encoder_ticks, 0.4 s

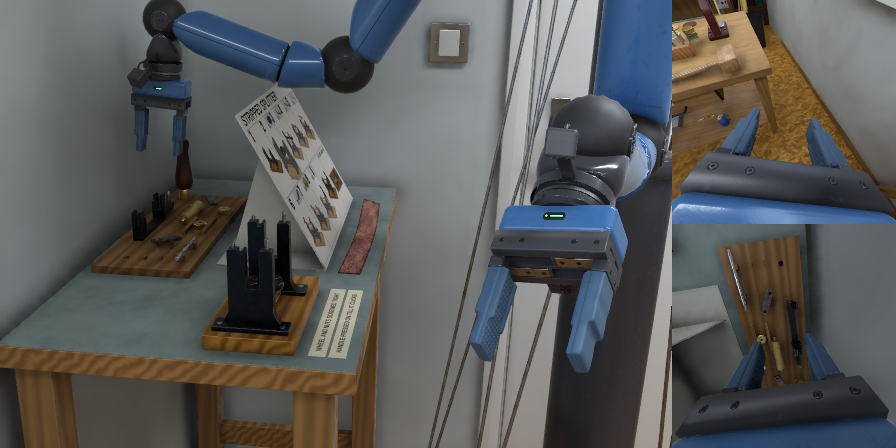R joints 24 25 85 1 -104 93, 553 -429 184, 10 -3 -99, 89 -45 10, 56. L joints 42 -9 119 0 -55 167, 432 532 231, 61 55 -57, 55 -81 -18, 66. Torso joints 845. Base. Camera 776 984 514, -35 -88 -32, -93 37 1
2327,2327,3016,2055,866,3103,56,2528,1945,3404,2052,1421,3944,66,845,0,0,2048

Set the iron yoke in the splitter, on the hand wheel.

2360,2424,2723,2048,1003,3056,56,2528,1945,3404,2052,1421,3944,66,845,0,0,2048
